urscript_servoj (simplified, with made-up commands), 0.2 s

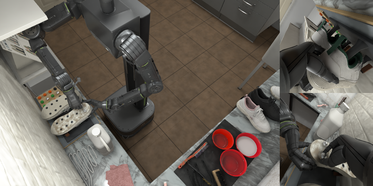R joints 82 14 -120 99 62 -26 27, 398 81 185, -7 -2 -100, 26 97 -3, 7, tips 11 25 105, 15 50 106, 5 38 58, -9 35 52, -19 35 47. L joints -20 19 -26 88 -10 32 -77, 390 93 124, 100 0 7, 0 100 0, 66, tips 13 7 104, 17 -69 106, 3 -73 105, -11 -75 102, -23 -72 92. Torso joints 863. Base. Camera 463 710 1271, -32 -37 -87, -76 65 0
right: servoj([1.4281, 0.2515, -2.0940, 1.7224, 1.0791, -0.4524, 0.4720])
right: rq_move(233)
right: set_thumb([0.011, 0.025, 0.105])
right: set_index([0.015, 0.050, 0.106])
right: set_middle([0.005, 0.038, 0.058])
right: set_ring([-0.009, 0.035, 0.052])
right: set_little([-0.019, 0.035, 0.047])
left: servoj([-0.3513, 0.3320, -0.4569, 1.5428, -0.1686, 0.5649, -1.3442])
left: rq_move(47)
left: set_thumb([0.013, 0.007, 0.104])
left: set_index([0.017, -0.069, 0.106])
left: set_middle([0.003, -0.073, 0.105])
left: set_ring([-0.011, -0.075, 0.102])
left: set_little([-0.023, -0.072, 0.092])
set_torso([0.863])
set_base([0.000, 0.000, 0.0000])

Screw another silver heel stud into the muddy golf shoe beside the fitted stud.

right: servoj([1.4285, 0.2520, -2.0934, 1.7236, 1.0782, -0.4538, 0.4735])
right: rq_move(253)
right: set_thumb([0.015, 0.024, 0.105])
right: set_index([0.013, 0.051, 0.106])
right: set_middle([0.005, 0.038, 0.057])
right: set_little([-0.018, 0.035, 0.047])
left: servoj([-0.3497, 0.3320, -0.4573, 1.5418, -0.1683, 0.5650, -1.3431])
left: rq_move(94)
left: set_thumb([0.011, -0.026, 0.106])
left: set_index([0.017, -0.053, 0.104])
left: set_middle([0.004, -0.058, 0.102])
left: set_ring([-0.010, -0.070, 0.102])
left: set_little([-0.023, -0.069, 0.093])
set_base([0.000, 0.000, -0.0002])
